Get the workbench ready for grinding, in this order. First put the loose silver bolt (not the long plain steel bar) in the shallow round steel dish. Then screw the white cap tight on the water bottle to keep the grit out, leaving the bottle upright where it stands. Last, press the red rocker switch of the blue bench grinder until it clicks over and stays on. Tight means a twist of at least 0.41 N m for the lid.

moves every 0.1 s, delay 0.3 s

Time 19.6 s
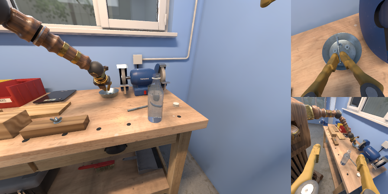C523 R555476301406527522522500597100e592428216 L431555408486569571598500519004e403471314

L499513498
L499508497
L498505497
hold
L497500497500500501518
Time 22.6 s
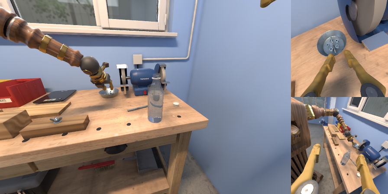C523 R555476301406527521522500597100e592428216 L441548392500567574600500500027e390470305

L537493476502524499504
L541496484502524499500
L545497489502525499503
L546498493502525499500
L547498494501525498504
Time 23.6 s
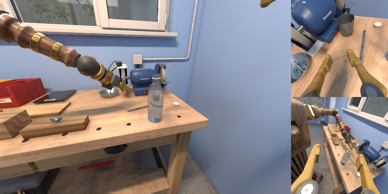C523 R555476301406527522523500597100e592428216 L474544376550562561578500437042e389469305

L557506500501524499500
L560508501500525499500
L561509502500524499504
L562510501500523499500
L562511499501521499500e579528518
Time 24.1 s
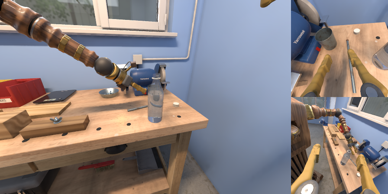C523 R555476301406527522523500597100e592428216 L495545376568560542552500414046e404468314

L562514496501518499500e579535513
Re500514517 L560516494500514499500e577538507
L556518492500511500500
L551517491500508500500
L540514491
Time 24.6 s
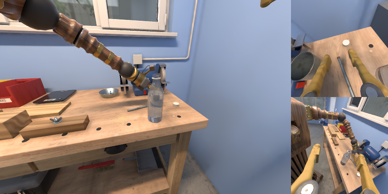C522 R557473301406527522523500597100e594426216 L523547377579559518522500402050e431470322

L528510492501503500500
L514505494
L505501496
hold
hold
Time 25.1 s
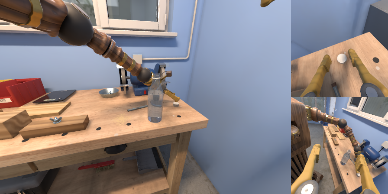C522 R557473301406527522523500597100e594425216 L543554375580559508510500401050e451479323

hold
hold
hold
L497502497
L497506497
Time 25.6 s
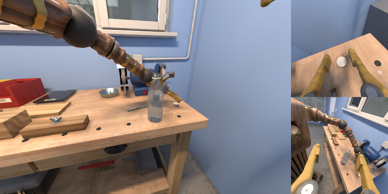C523 R555476301406527522522500597100e592428216 L543557374580559508510500400050e451483322

L498512497
L498517496
L498519495499500500500
L498518495
L497513495
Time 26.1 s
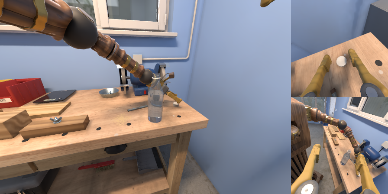C523 R555476301406527522522500597100e592428216 L543559375580559508510500400050e451484322

L498508495
hold
hold
hold
hold
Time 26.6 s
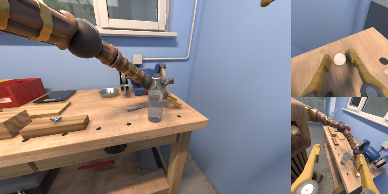C523 R555476300406527522522500597100e592428216 L543566375580559507509500400050e454490321

L497500493500500500465
hold
hold
hold
hold
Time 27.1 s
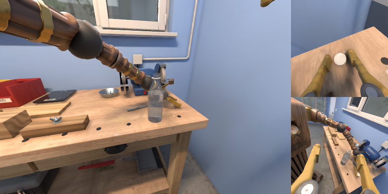C523 R555476300406527522522500597100e592428216 L544566375580559508510500400038e454491321

hold
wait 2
R496504499500502500500 L497494494
R492511501500505500500 L496487495
R486523505501510500500 L495472496500499500500
R480535508501514501500 L495460494500498500500
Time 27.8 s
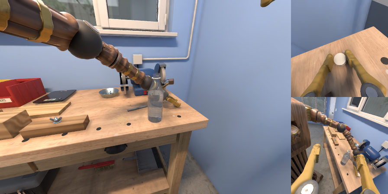C523 R555476301406527522522500597100e592428216 L544566375580559508510500400032e454491321

R475546511501518501500 L494446493500497500500
R471553513501521501500 L492437492500495501500
R469556515501523501500 L490429493500493500500
R468558515501524501497 L489427491500492500500
R469559514500525501500 L485430488500489500500
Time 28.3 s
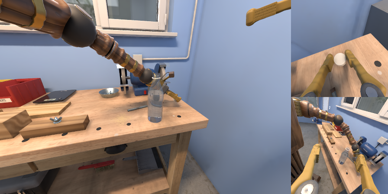C523 R550485303410526534535500594100e593430216 L543555374580559509512500401032e449481322

R468559513500524501500e525571523 L482435484500487500500
R468555512500522501500e517572526 L476445480499483500500
R468551512500520501500e501561534 L471454477499481500500
R469549517500519501500e481544545 L466463473499478501500
R469548522501519500500e465533554 L463468470500476501500
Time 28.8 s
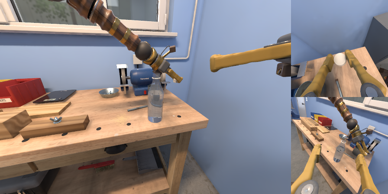C523 R537508310424524561563500578097e603447220 L539527371579558520524501403032e439455319

R468547526501519500500e458534555 L461476466500475501500
R468546527502519500500 L459485463500474501500e494473482
R469542527502518500500 L459494462500475501500e498481486
R471539525502517500500 L461500463500476501500e502487491
R476530521502514500500 L467502468500480501500e507493495
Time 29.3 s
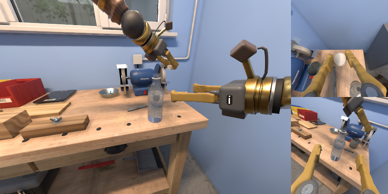C523 R526529318442523578581501559097e597463236 L527511360570558542551500414032e428435309

R482521515502510500500 L475502476500485500500e511496499
R489512509501507500500 L484502484500490500500e513499502
Le514502505
hold
hold
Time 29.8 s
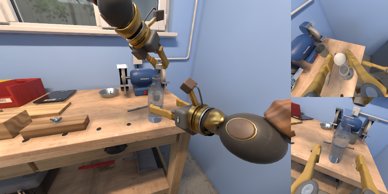C523 R515544328460521589591500541097e581477250 L513510347554559560574500433032e423429303

hold
hold
hold
R498497498
hold
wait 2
